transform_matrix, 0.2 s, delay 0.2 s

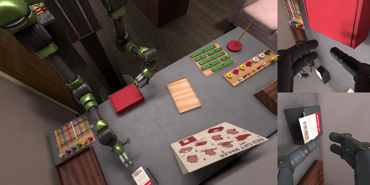R 781 -160 928, 94 12 -33, 33 4 94, 20, tips 0 -19 146, 12 18 146, -12 18 146. L 386 137 958, 15 -77 -62, 21 64 -74, 20, tips 0 19 145, 12 -18 147, -12 -18 146. Base. Camera 811 -3 1813, -41 12 -91, 50 86 -11
right matrix: -0.123 0.326 0.937 0.781 0.992 0.042 0.116 -0.160 -0.002 0.945 -0.328 0.928; gripper: 0.020; thumb: 0.000 -0.019 0.146; index: 0.012 0.018 0.146; middle: -0.012 0.018 0.146
left matrix: -0.966 0.213 0.148 0.386 0.023 0.637 -0.770 0.137 -0.258 -0.741 -0.620 0.958; gripper: 0.020; thumb: 0.000 0.019 0.145; index: 0.012 -0.018 0.147; middle: -0.012 -0.018 0.146
base: 0.000 0.000 0.000

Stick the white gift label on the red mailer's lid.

right matrix: -0.120 0.024 0.992 0.801 0.993 0.001 0.120 -0.159 0.002 1.000 -0.024 0.861
left matrix: -0.966 0.213 0.147 0.386 0.023 0.637 -0.770 0.137 -0.257 -0.741 -0.620 0.958; thumb: 0.000 0.020 0.146
